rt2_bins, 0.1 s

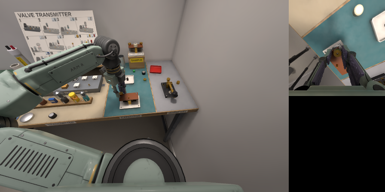R 598 131 81, 0 0 -100, 88 -47 0, 30. Base. Camera 233 -1 482, 64 -1 -76, -1 -100 0

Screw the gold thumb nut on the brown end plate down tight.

0 128 128 128 128 128 170 191 128 128 128
